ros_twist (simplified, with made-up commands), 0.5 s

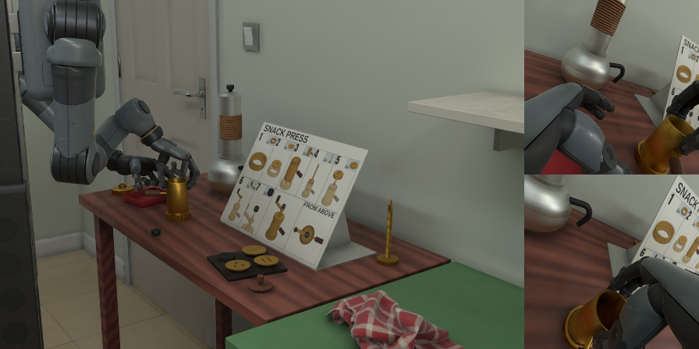R 321 91 99, -1 0 -100, 97 -24 0, 51, tips 16 12 123, 27 80 124, 6 79 125, -14 42 57. L 281 209 73, 30 -83 -47, -94 -34 0, 90, tips 17 7 124, 28 -99 125, 6 -100 125, -13 -40 66. Base. Camera -4 -1684 616, 29 92 -27, 95 -30 0

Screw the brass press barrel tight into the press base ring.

right_twist: {linear: {x: 0.001, y: 0.000, z: 0.007}, angular: {x: 0.01, y: 0.00, z: 0.33}}
right_gripper: {position: 0.067}
right_thumb: {thumb_x: 0.000, thumb_y: -0.027, thumb_z: 0.001}
right_index: {index_x: 0.002, index_y: 0.023, index_z: 0.001}
right_middle: {middle_x: 0.000, middle_y: 0.024, middle_z: 0.001}
right_ring: {ring_x: 0.000, ring_y: 0.000, ring_z: 0.005}
left_twist: {linear: {x: 0.000, y: 0.000, z: 0.000}, angular: {x: 0.00, y: 0.00, z: 0.00}}
left_gripper: {position: 0.090}
left_thumb: {thumb_x: 0.000, thumb_y: 0.000, thumb_z: 0.000}
left_index: {index_x: 0.000, index_y: 0.000, index_z: 0.000}
left_middle: {middle_x: 0.000, middle_y: 0.000, middle_z: 0.000}
left_ring: {ring_x: 0.000, ring_y: 0.000, ring_z: 0.000}
cmd_vel: {linear: {x: 0.000, y: 0.000}, angular: {z: 0.000}}
